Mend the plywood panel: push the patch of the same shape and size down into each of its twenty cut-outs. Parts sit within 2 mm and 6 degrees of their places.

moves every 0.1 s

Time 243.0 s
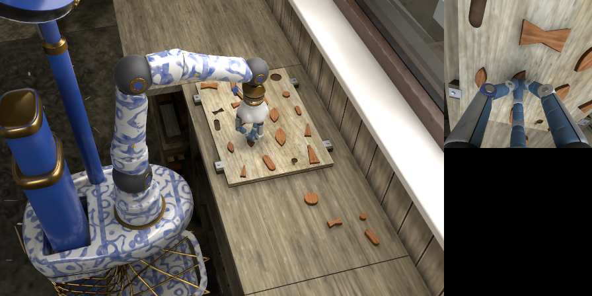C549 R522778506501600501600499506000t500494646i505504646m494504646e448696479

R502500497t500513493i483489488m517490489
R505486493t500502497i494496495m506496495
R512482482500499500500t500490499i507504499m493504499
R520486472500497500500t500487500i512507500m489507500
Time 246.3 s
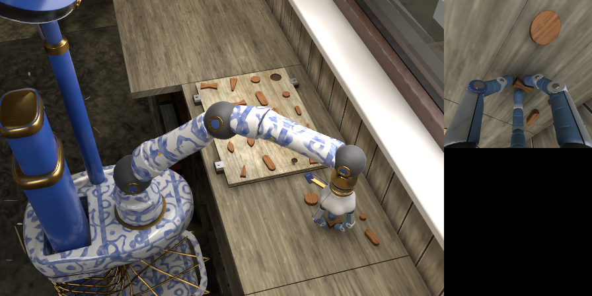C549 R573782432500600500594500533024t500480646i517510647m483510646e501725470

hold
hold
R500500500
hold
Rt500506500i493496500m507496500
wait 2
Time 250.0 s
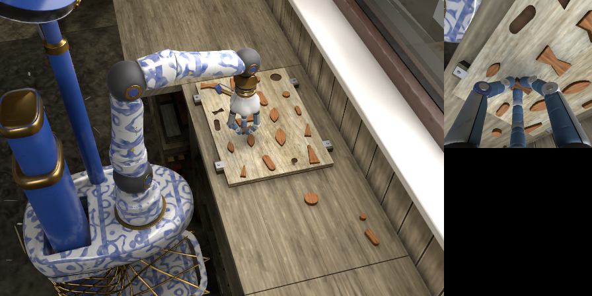C549 R514772510501600499588500547010t500486647i511506647m489506647e445696473

R467500543501497501500
R467501542
R469503540500498500500
R472504536500497500500
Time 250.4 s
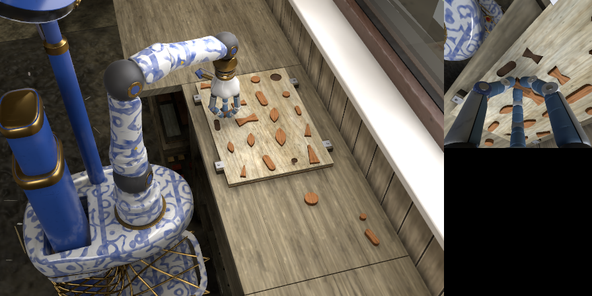C549 R501773528501600499586500551010t500486647i511506647m489506647e443695473

R478506529501497501500
R484508521501498501500
R491509512501498501500
R496507505501498500500
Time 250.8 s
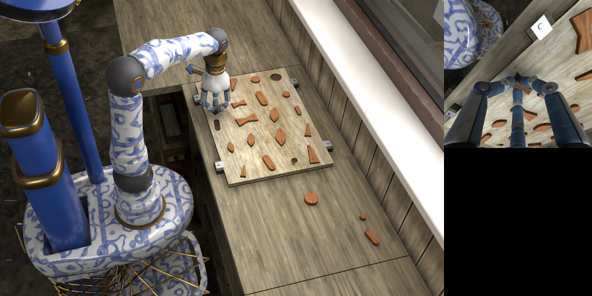C549 R495776536500600500584500554010t500486647i511506647m489506647e443696477

hold
R500501500500499500500
hold
hold
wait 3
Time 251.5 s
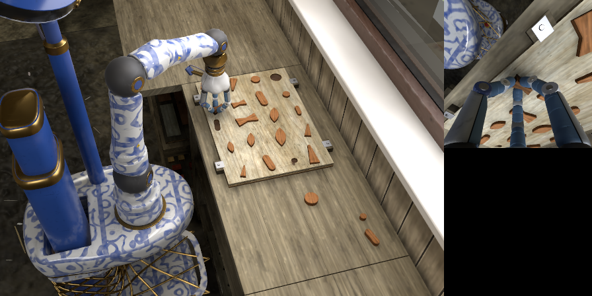C549 R495777536500600500584500555010t500486647i511506647m489506647e443696477

R500502500
R500505500500499501500
R500506500
R500505500
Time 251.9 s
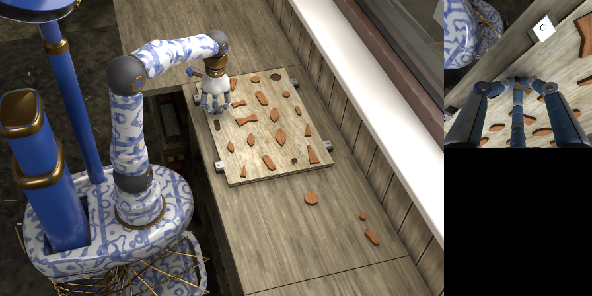C549 R495779536499600500583501555010t500486647i511506647m489506647e443696478

R500504500
R500503500
hold
hold
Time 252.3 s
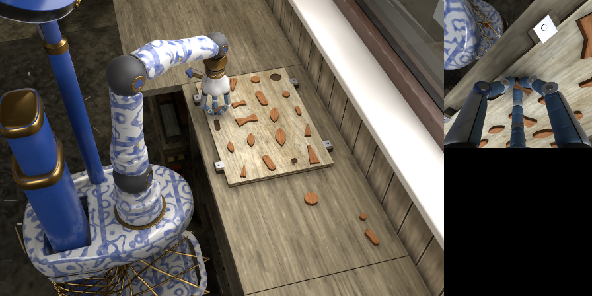C549 R495780536500600500583500555011t500485647i511506647m488506647e443696478

R500501500t500501500i499501500m501501500
R500500500t500501500i499500500m501500500
R500499500t500499500i500500499m499500500
Ri500500499
Rt500498499i501501499m499501499
R501498500t500497500i502501500m498501500
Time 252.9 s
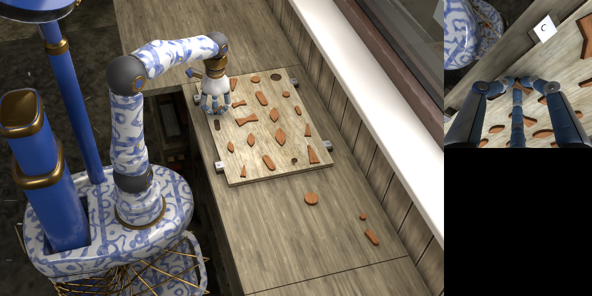C549 R495779536500600500583500555014t500484647i513507646m487506646e443696478

R500491500t500496500i503502500m497502500
R500485500t500498500i503502500m497502500
R500489500m498502500
hold
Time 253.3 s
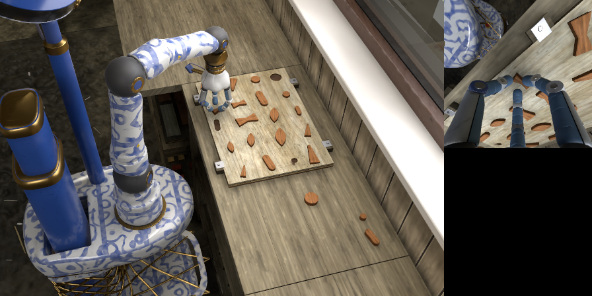C549 R495775536500600500583500555020t500481647i515508646m484508646e443696477

hold
R501499501t500503500i498500500m503499500
R502498502t500505500i496498500m505498500
R503498502t500505500
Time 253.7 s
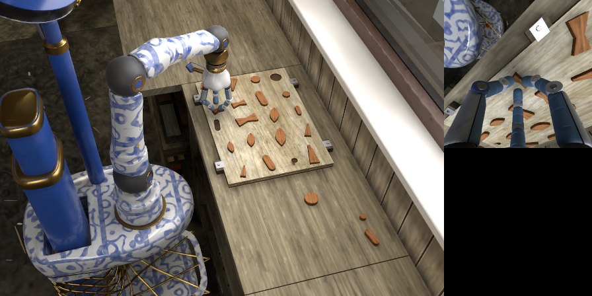C549 R495775536500600500583501555015t500485647i514508646m487508647e443696477

R504500502t500505500i496498500m505497500
R504501503t500505500i496498500m505497500
R503501503t500505500i496498500m505497500
R502501501t500505500i496498500m505497500
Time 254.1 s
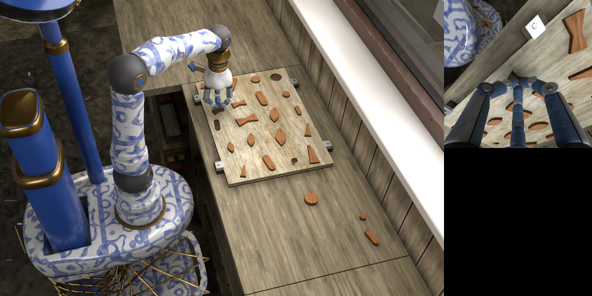C549 R497775538500600500583501555004t500491647i509505646m492505647e444696479

R501503500t500505500i496498500m505497500
R500507500t500505499i496498500
R500510500t500504499i496497500
R500511500t500505498i496497498m506496497
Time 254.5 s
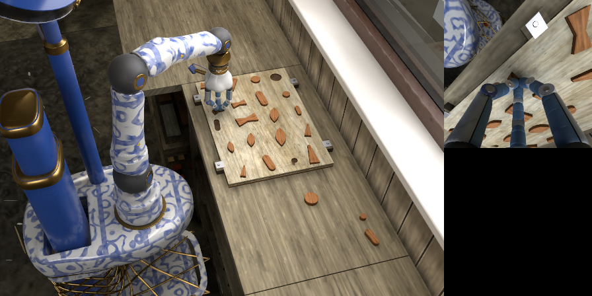C549 R497777538500600500583500555000t500493647i508504648m494504648e444696480

R500513500t500510495i489493493m513492492
R500515500t500516491i481490487m519489487
R500517500t500517490i479489485m520487485
R501517500
Ri480490487m519487487
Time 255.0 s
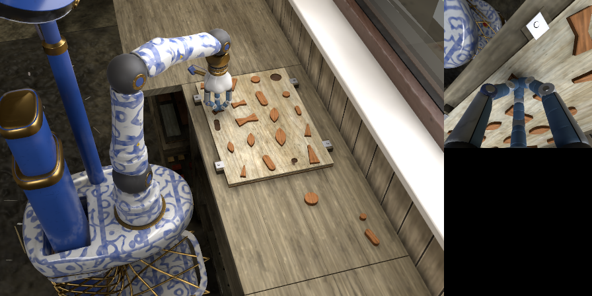C549 R497778537500600500583500555000t500494646i508503647m497504646e444696480

Rt500511494i485493491m514490491
Rt500507497i491496495m508493495
R501514501t500506498i492497496m507494496
R501501501t500501499i496500497m502497498
R501485501t500492500i503504499m493502500
R500475500t500487500i508506500m488505500
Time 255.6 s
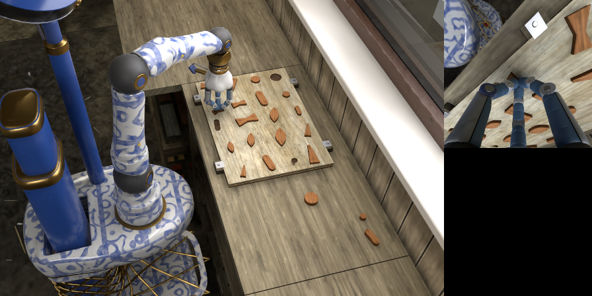C549 R497775538499600500583501555001t500492646i509504646m494505646e444696480

R499475499t500488500i509506500m488505500
R500486500i507504501
hold
hold
